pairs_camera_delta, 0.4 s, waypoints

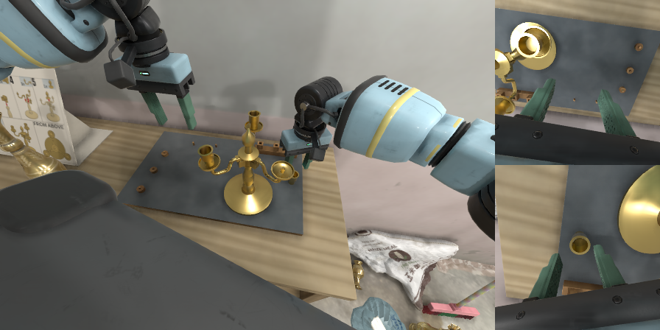R 141 2 535, 0 65 76, -97 17 -15, 45. L -148 -93 388, 5 63 77, -96 -18 21, 60. Base. Head 26 50. Camera 497, 0 -65 -76

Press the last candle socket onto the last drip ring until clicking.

R: position x=+0 y=+0 z=+0 | L: position x=-67 y=+19 z=+37 rotation rx=-0.9 ry=-1.9 rz=+1.6 grip=-1 | base forward=+0 left=+0 turn_left=+0.0
